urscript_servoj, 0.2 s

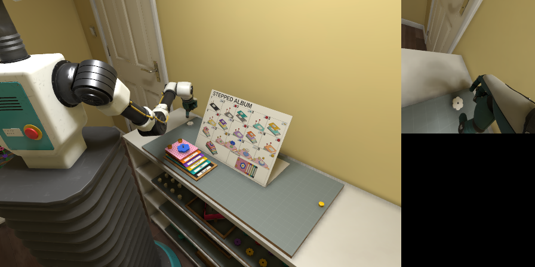R joints 34 8 65 11 -62 -7, 619 -294 887, -2 0 -100, 100 5 -2, 36, tips 16 11 113, 15 82 114, 6 43 74, -10 40 66, -21 39 59. Torso joints 440. Base. Camera -567 -550 1558, 82 14 -56, 11 -99 -8
servoj([0.5856, 0.1438, 1.1296, 0.1966, -1.0889, -0.1218])
rq_move(159)
set_thumb([0.016, 0.011, 0.113])
set_index([0.015, 0.082, 0.114])
set_middle([0.006, 0.043, 0.074])
set_ring([-0.010, 0.040, 0.066])
set_little([-0.021, 0.039, 0.059])
set_torso([0.440])
set_base([0.000, 0.000, 0.0000])

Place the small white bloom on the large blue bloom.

servoj([0.6157, 0.1336, 0.9955, 0.1890, -0.9755, -0.1382])
set_thumb([0.016, 0.012, 0.113])
set_middle([0.006, 0.043, 0.073])
set_little([-0.021, 0.039, 0.060])
set_base([0.000, 0.000, 0.0006])
